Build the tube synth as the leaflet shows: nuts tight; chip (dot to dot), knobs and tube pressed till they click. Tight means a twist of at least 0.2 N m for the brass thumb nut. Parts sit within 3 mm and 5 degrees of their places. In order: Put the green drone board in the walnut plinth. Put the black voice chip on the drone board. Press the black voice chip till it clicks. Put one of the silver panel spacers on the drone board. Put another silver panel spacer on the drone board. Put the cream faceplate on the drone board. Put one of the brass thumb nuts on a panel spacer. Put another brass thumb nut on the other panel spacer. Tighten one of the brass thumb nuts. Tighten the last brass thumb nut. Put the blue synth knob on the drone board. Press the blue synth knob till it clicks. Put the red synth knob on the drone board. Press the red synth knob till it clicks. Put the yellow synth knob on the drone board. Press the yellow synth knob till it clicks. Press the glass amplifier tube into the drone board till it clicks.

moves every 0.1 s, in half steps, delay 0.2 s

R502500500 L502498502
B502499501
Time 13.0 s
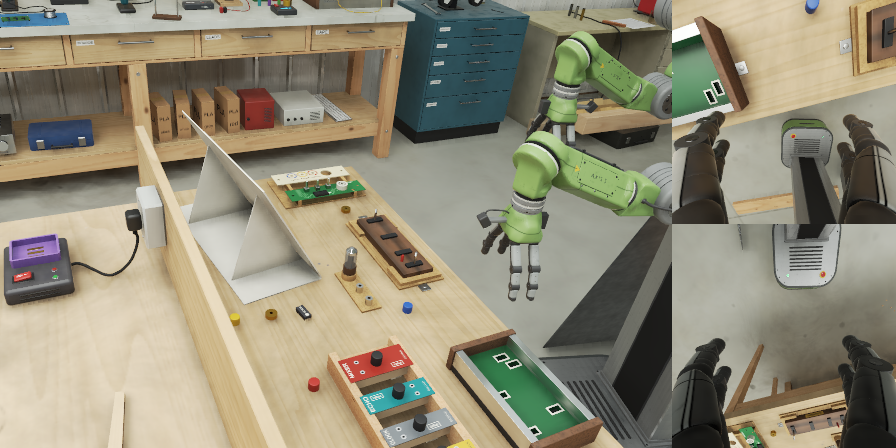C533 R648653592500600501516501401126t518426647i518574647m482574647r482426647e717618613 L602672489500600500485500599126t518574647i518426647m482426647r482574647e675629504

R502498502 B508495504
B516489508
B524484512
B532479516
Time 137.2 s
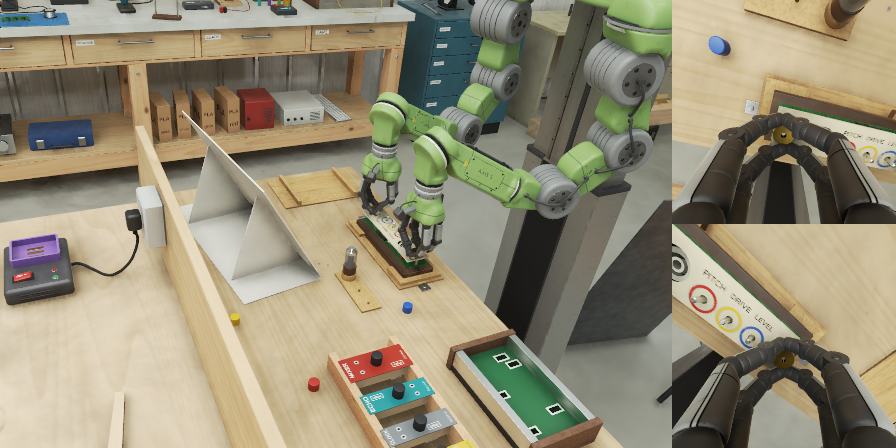C533 R542689570500600501406499535000t518496645i518505645m482505645r482496646e596653618 L563689526500600500439500579000t519503645i518493646m482500644r482505647e634653539

R502494500500386500500t500490501i500508501m500508501r500491501 L502494502500386500500t500511501i500493500m500488502r500508499
R502494502498382500500t500490501i500510501m500510501r500490501 L500494502500382500500t500512502i500489501m500487502r500509499
R502494502498384500500 L502494502500380500500t500511503i500486504
R502498502500384500500i500505501m500505501 L502498502500380500500t500504501i500490502
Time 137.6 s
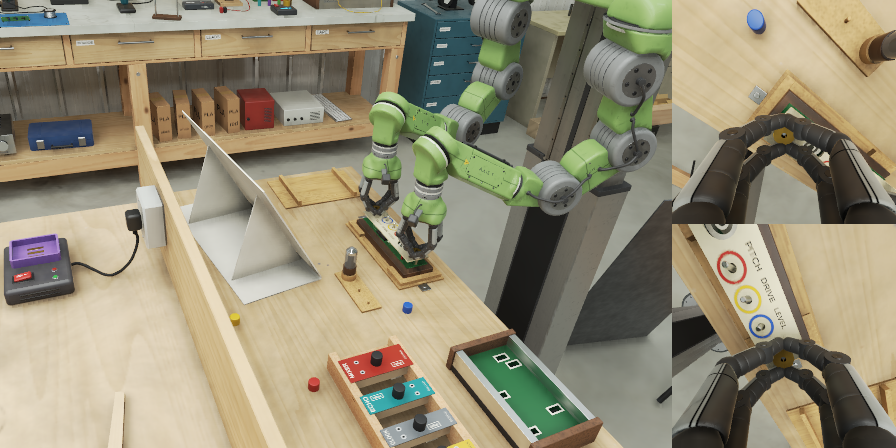C533 R542689569500600501402500482000t519493645i518506645m482506645r482493646e596651619 L563689526500600500407500536000t518506644i518497644m482495645r482507646e635650540

R502500502500384500500 L502498502500382500500i500497501
R500500500500384500500 L500500502500382500500
R500498500500384500500e503474504 L502500500500380500500i500502499e502490500
R502498500500382500500 L502498500498380500500
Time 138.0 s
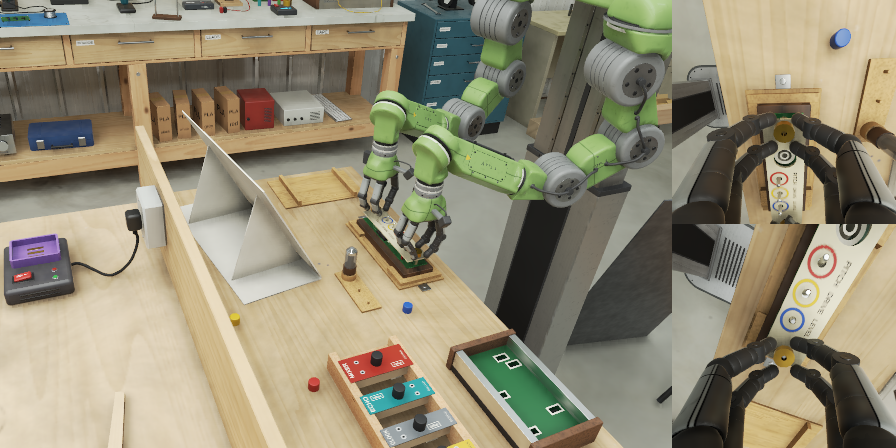C533 R542689569500600500448500414013t519485646i518515647m482515647r482485647e597647620 L563688526500600500412500453016t519515647i518483647m482485646r482515646e636644540

R502500502500382500500 L502498502500380500500
R502500502500384502500 L502500502500382500500
R502498502498384502500 L502498500500382500500
R502498502498382500500 L502498502500380500500
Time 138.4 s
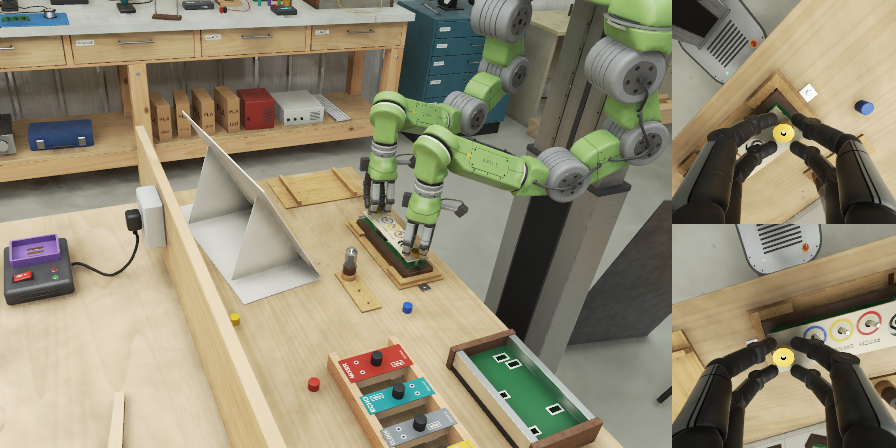C533 R542689569501600500531500405014t519485646i518515647m482515647r482485647e598642620 L563688526500600500479500402014t519515647i518485646m482485646r482515646e637641540

R500500502500382500500e500492502 L502498502500380500500e502486500
R500498502500384500500e498500498 L500500502500382500500e500498500
R502498500500384500500e498504498 L500500500500380500500e498504500
R502498500500384502500e498504498 L500498500500380500500e500502500
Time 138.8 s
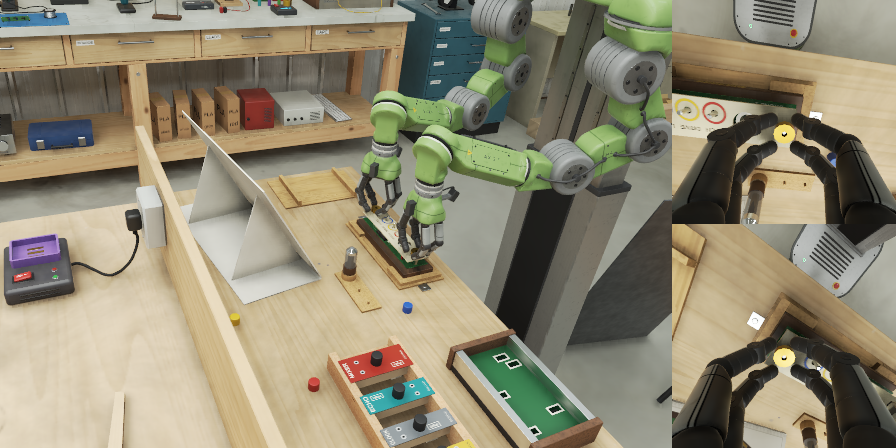C533 R542689570500600500587500450014t519485646i518515647m482515647r482485647e598640621 L563688526500600500552500415014t519515647i518485646m482485646r482515646e638637540

R502500500500382502500 L502498500500380500500e500502500
R502502502500382500500 L504498501500382500500
R502502502500382500500 L502498502500380500500e500502500
R502502502498392500500e500494502 L502500502500380500500e498506500
